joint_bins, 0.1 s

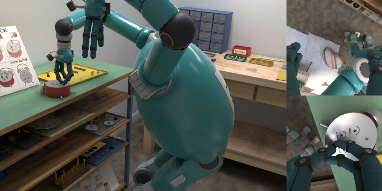R joints 140 51 -91 101 111 -82 111, 480 -34 72, 1 0 -100, 84 -55 1, 0, tips 0 -5 142, 12 10 144, -12 -11 126. L joints 78 145 -8 107 -31 115 -63, 248 362 328, 0 0 -100, 0 -100 0, 126, tips 0 75 145, 12 -74 147, -12 -74 147. Torso joints 328. Base. Camera 14 1334 559, 8 -93 -36, -99 -11 6

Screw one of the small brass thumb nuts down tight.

128 128 128 128 128 128 128 16 128 126 128 128 130 128 128 128 128 128 128 128 128 128 128 128 255 128 128 128 128 128 128 128 128 128 128 128 128 128
